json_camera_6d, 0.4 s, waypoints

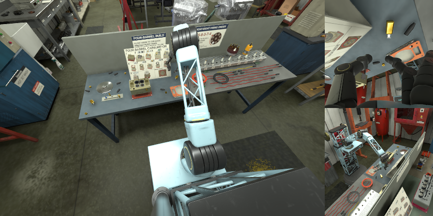R 95 -366 1041, -14 76 63, 87 40 -29, 35, tips 0 -31 176, 30 123 158, 0 28 178, -30 122 159. Base. Camera 1614, 0 -55 -83
{"arm": {"position": [0.095, -0.366, 1.041], "rotation": [0.478, -0.505, 0.719, 0.867, 0.404, -0.293], "gripper": 0.035, "thumb": [0.000, -0.031, 0.176], "index": [0.030, 0.123, 0.158], "middle": [0.000, 0.028, 0.178], "ring": [-0.030, 0.122, 0.159]}, "base": [0.000, 0.000, 0.000]}

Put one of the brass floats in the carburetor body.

{"arm": {"position": [0.154, -0.371, 1.087], "rotation": [0.465, -0.460, 0.756, 0.868, 0.408, -0.285], "gripper": 0.035, "thumb": [0.000, -0.030, 0.176], "index": [0.030, 0.125, 0.158], "middle": [0.000, 0.028, 0.178], "ring": [-0.030, 0.125, 0.157]}, "base": [0.000, 0.000, 0.000]}
